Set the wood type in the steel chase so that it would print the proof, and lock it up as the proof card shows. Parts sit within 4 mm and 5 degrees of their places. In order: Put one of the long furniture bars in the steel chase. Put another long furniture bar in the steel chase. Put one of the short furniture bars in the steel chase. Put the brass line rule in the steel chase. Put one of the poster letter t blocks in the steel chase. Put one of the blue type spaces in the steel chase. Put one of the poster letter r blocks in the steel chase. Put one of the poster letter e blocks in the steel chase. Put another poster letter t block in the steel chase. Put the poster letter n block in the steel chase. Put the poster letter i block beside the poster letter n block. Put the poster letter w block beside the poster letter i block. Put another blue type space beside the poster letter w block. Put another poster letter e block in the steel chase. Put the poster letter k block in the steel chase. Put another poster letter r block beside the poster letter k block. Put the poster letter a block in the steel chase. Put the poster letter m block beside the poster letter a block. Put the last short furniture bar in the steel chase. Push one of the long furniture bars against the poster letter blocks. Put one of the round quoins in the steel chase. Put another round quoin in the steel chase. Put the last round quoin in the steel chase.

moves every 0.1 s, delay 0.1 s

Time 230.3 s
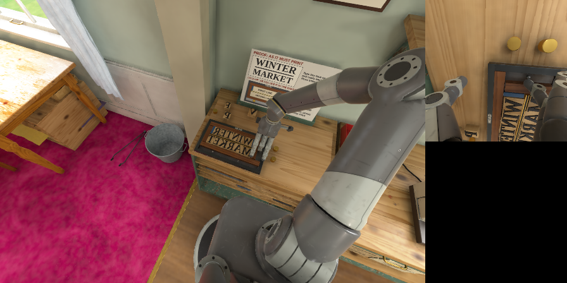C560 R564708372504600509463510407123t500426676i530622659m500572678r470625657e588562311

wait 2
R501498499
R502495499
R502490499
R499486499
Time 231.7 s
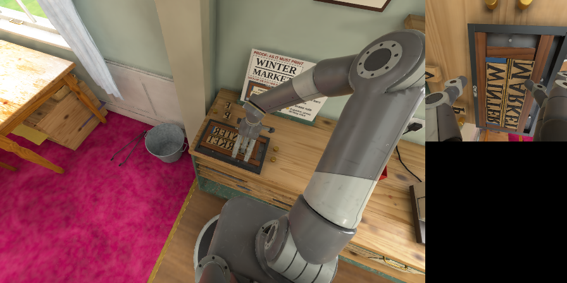C560 R533703366505599511463512408123t500426676i530622659m500572678r470625657e569555314

R461503492501500500500e476501509
R473504494
R486507497
R496511499
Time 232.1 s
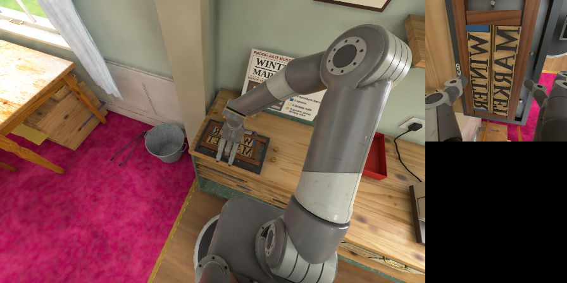C560 R520705364505599512463513408123t500426676i530622659m500572678r470625657e561556318

R500510500
R501506501
R501503501
R501503502
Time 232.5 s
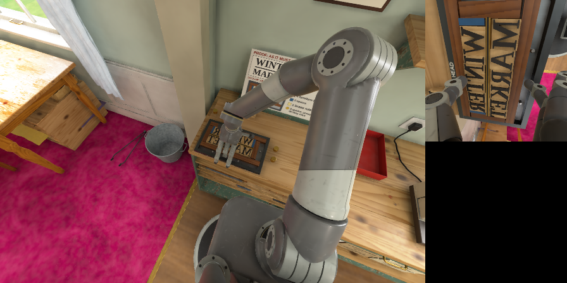C560 R520708364505599512463513408123t500426676i530622659m500572678r470625657e560558319

R501502504
R502502504
R502501504m500499500
R502500504
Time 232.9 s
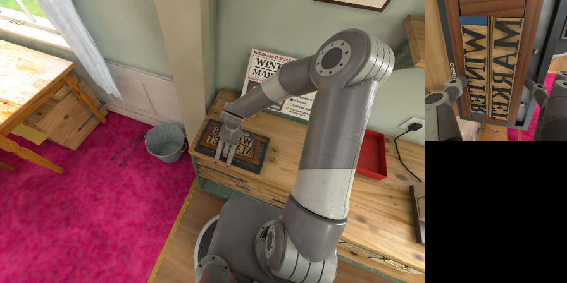C560 R521709365505599512463513408124t500426676i530622659m500574678r470625657e561560320

R501500504m500497500
R501500503m500495501
hold
Rm500494501
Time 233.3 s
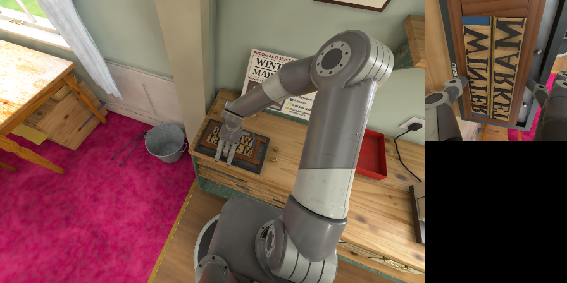C560 R521709366505599512463513408126t500426676i530622659m500576677r470625657e561560321

R499499497m500493501
R498499494m500493501
R498499495m500494501
Rm500496501
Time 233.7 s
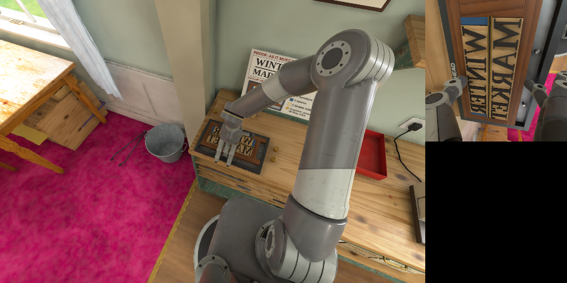C560 R521709365505599512463513408121t500426676i530622659m500570678r470625657e560559320

Rm500501500
Rm500503500
R500499500
R500495499
R500490499
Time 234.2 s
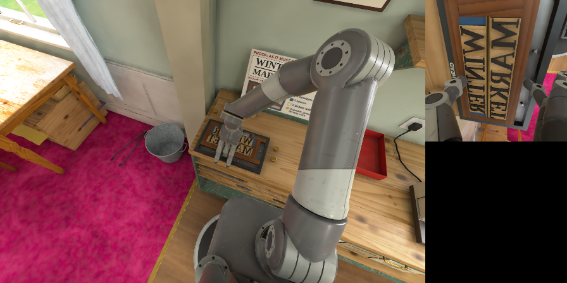C560 R520708364505599512463513408122t500426676i530622659m500571678r470625657e560558319

R500485500
R501484500t500505500i500502498m500496500
R505488500499501500500t500513500m500489500
R510494499498502500500m500489500
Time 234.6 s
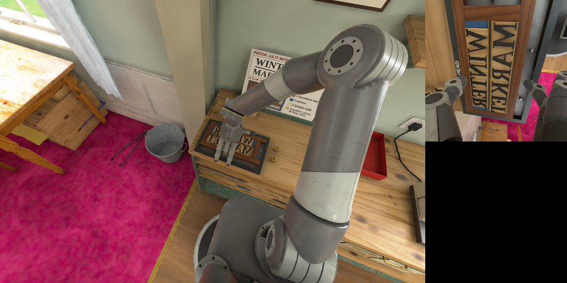C560 R521702364505599512463513408119t500427676i530622660m500570678r470625657e562555316

R517496499498504500500i500503497m500488500
R522496499498506500500t500505500m500488500
R524496498498506500500t500504500m500488500
R525496497497506500500t500506500m500488500
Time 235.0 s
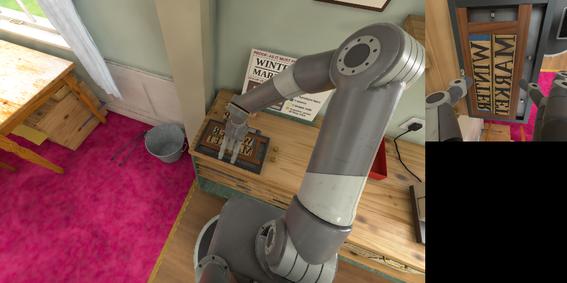C560 R530700364505599509455510411091t500438676i530621660m500553678r470625657e567553313

R525497498497506500500t500508500m500488500
R525498498497506500500t500509500m500488500
R525498498497507500500t500509500m500488500
R525498498497507500500t500510500m500488500
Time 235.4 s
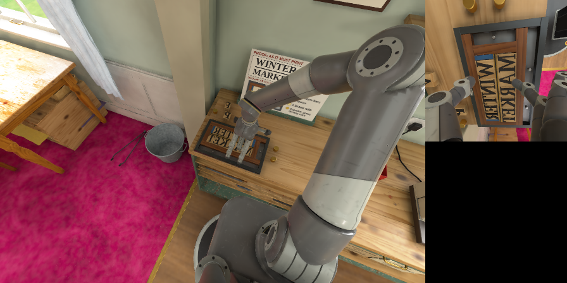C560 R540699362506600504448506415072t500445676i530621660m500541678r470625657e574553310

R526499498497506500500t500512500m500488500
R526500498498506501500t500512500m500494500
R525500497498507501500t500512500m500494500
R525499497497506500500t500512500
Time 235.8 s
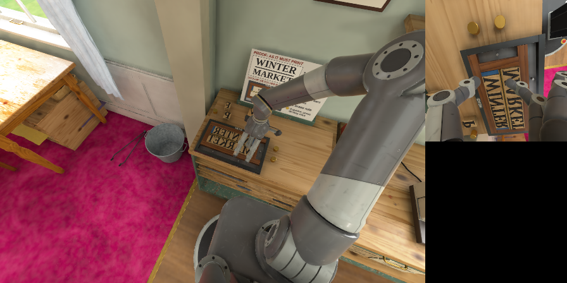C560 R551699361505600500440503420049t500457676i530621660m500530678r470625657e580553307

R525500498497506500500t500512500
R526501499497507501500t500504499i500503497m500492498r500499501
R526501498497507501500t500503500i500504496m500499500r500501500
R525500498498506501500t500503499i500504497m500496499r500500501
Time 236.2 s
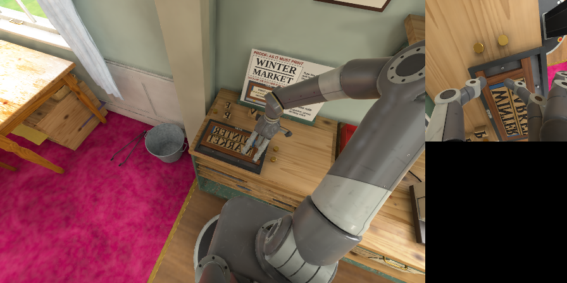C560 R564699360503600494431498428032t500468676i530620661m500523677r470625657e586555305

R525501497498506500500t500508498i500501499m500491497r500494505
R525502497498506500500t500501500i500504496m500501500r500499501
R524503498498506501500t500501501m500505501e516508495
R523503498498506501500r500503497
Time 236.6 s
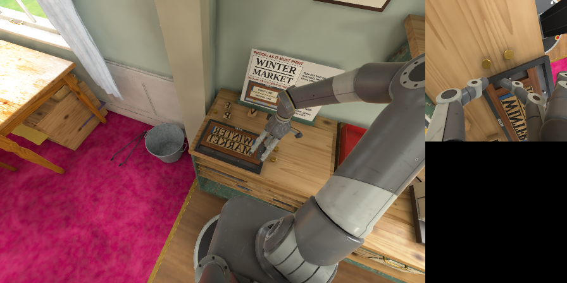C560 R575700359501600491424495435028t500471675i530623658m500522677r470624658e593557302

R519503499498505501500
R513503499498503500500
R506503499499502500500
R502501500r500503497
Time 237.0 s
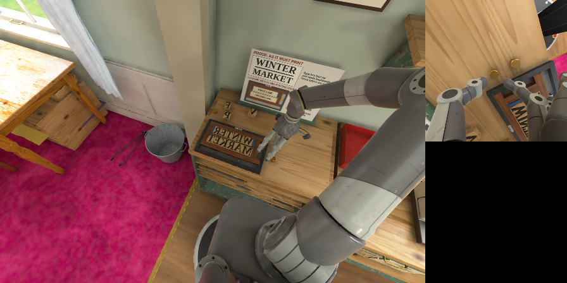C560 R581701358500599488421493439032t500471676i530625657m500526678r470620661e596559301

Rr500503497
Rr500503497
R500501500r500503497
R499509500r500506494
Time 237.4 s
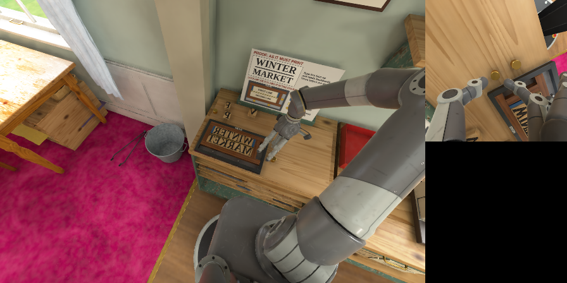C560 R581702359500599489421493439032t500471676i530625657m500526678r470618663e596559302

R498517500
R498520501r500507494
R499518500
R500514499r500503497
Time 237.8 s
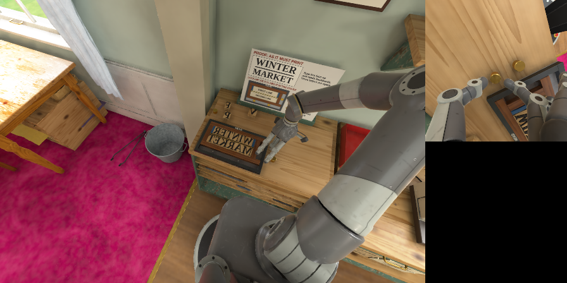C560 R580710358500599488421493439032t500471676i530625657m500526678r470623659e597564306

R500509500t500503500m500498500r500503497
R500506500t500503499i500498502m500496499r500501499
R500504500t500503500i500500501m500498500r500504496
Rt500503499i500499501m500497499r500503497
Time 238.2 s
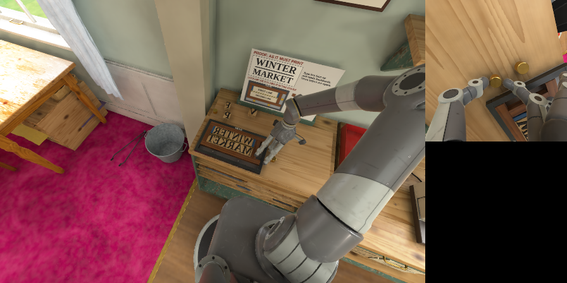C560 R580712359500599488421493439027t500473676i530625657m500524677r470621660e597566307

Rt500499500i500501500m500501500r500504496
Rt500502499i500499501m500496499r500503497
Rt500502501i500502498m500499501r500505496
Rt500504501m500497501
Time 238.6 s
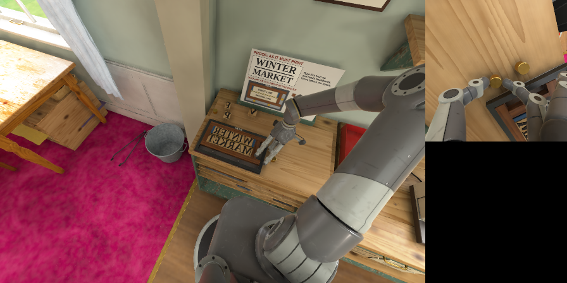C560 R580712359500599489421493439024t500474675i530624657m500522677r470620661e597566307

Rm500497501
Rt500499500m500495500
Rt500503499m500497499
Rt500506498i500499501m500493497r500499501
Rt500508498i500494505m500492497r500494505
Ri500491507m500491497r500490508
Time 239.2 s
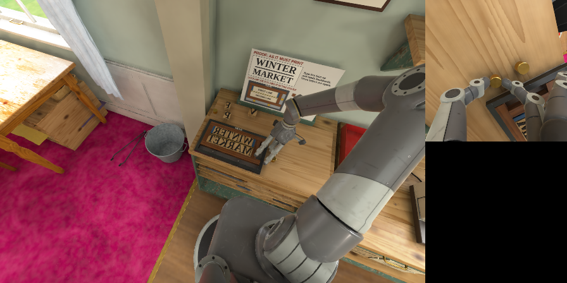C560 R580712359500599489421493439021t500476676i530622660m500521678r470622659e597566307

Rt500507498i500490507
R500497500i500492506r500492506
R500493500i500492505r500492505
R500489500i500492505r500493504
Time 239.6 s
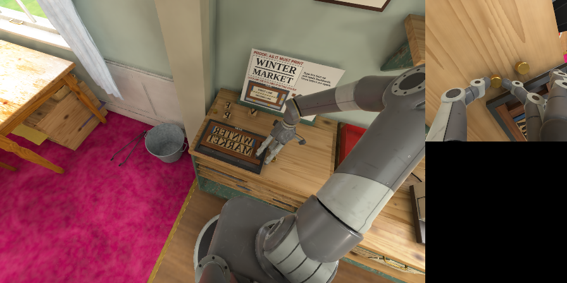C560 R580711359500599489421493439021t500477676i530610668m500521678r470611668e597565306

R500486499r500494504
R500484499i500493504r500493504
R498484500500499500500
R490485498500493500500i500495503r500497502
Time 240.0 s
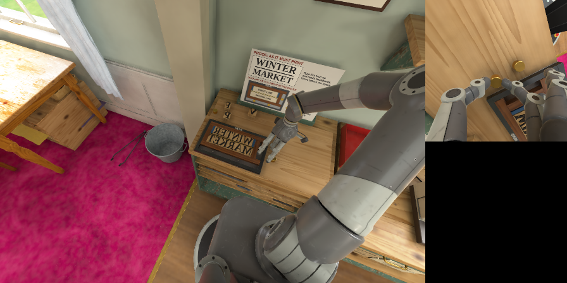C560 R580705359500599489421493439021t500477676i530603673m500521678r470604673e596561303

R479486496500485500500i500496502r500497501
R466491494500476500500
R458497493500470500500
R463504493499474500500i500499500r500497501
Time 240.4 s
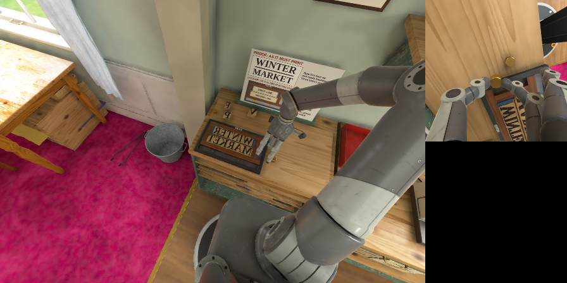C560 R567701356503599490446493416021t500477676i530598675m500521678r470599674e590557304

R474507495499482500500i500499500r500496502
R486506497500490500500
Ri500497501r500497501
R500500500500500501500
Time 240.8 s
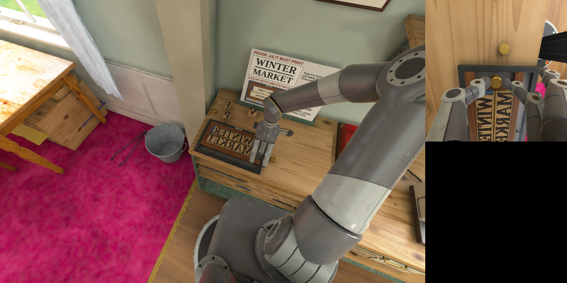C560 R559703355506599490462493408021t500477676i530596676m500521678r470595676e586558307

hold
hold
R500505500
R500510500
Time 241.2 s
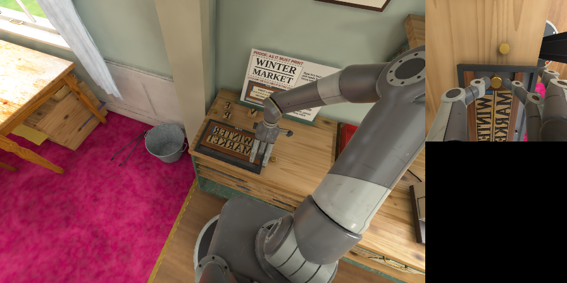C560 R560704355505599490462493408021t500477676i530594676m500521678r470594676e587558308

R500511500
R500509500
R500506500
R500503500
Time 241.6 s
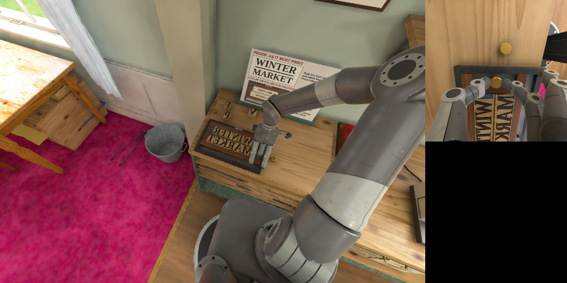C560 R560708355505599490462492408021t500477676i530594676m500521678r470594676e587561310

R500503500
R500504500
R500504500
R500504500
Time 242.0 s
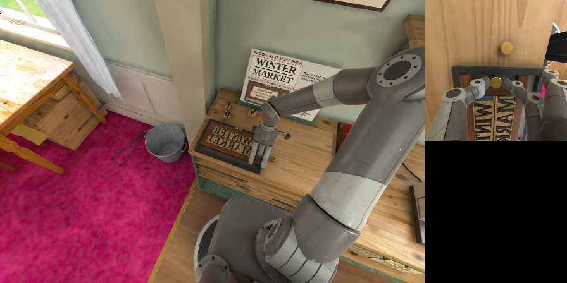C560 R559709355505599490462493408021t500477676i530594676m500521678r470594676e587562311

R500504500
R500504500
R500504500
R500504500
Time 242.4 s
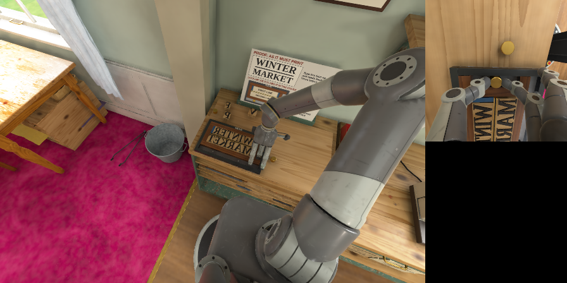C560 R559711355505599490462493408020t500477676i530594676m500521678r470594676e587563312

R500504500
hold
hold
R501501499
R501498499
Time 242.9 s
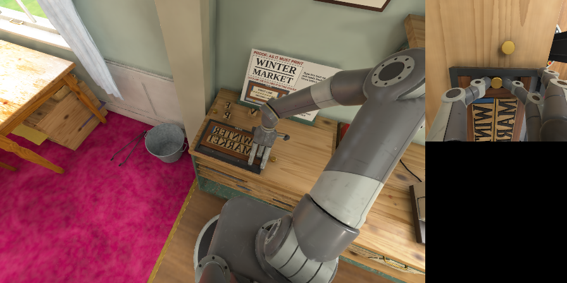C560 R560711355505599490462493408020t500477676i530594676m500521678r470594676e587563312

R500497500
R500496500
hold
hold
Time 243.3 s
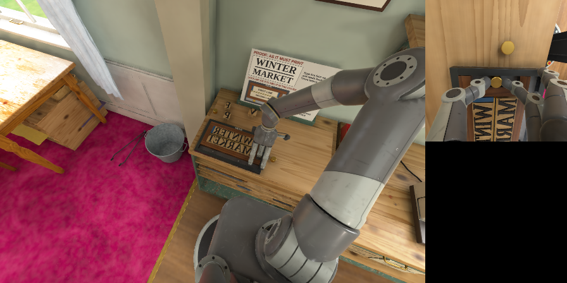C560 R559711355505599490462493408021t500477676i530594676m500522678r470594676e587563311

hold
Rt500503499m500495498
Rt500499500m500499500
Rt500498500m500502500
Rt500497500m500503500
Rt500496500m500504500
Rt500496500i500509496m500504500r500509496
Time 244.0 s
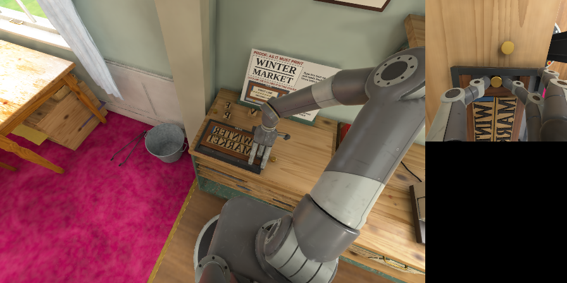C560 R559710355505599490462493408027t500474676i530594676m500525679r470594676e587563311

Ri500517491r500519490
Ri500520488r500520489
Ri500519487r500517489
Ri500515489m500500499r500513490
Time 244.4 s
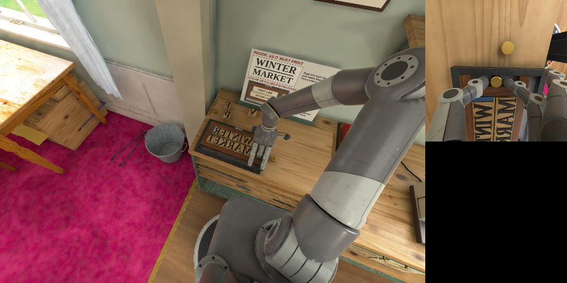C560 R559710355505599490462493408032t500471676i530614666m500527679r470614666e587563311

Ri500510492r500509492
Rr500506494
Ri500502498r500504497
hold
